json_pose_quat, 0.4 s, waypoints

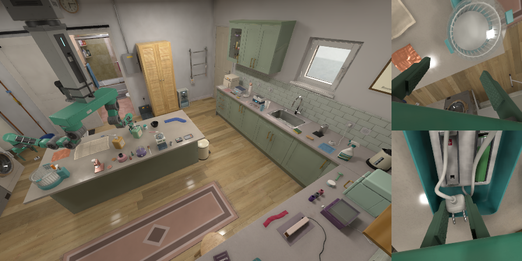R 166 -534 893, 8 16 -98, -88 48 0, 31. L 623 395 1216, 0 0 -100, 0 100 0, 104. Base. Camera -1308 943 2287, 22 -75 -63, -97 -25 -4
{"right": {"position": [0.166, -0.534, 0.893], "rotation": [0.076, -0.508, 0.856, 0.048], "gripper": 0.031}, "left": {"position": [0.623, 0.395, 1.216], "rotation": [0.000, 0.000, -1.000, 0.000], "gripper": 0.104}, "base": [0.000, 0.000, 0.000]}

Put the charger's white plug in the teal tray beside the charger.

{"right": {"position": [0.167, -0.535, 0.878], "rotation": [0.073, -0.508, 0.857, 0.046], "gripper": 0.046}}
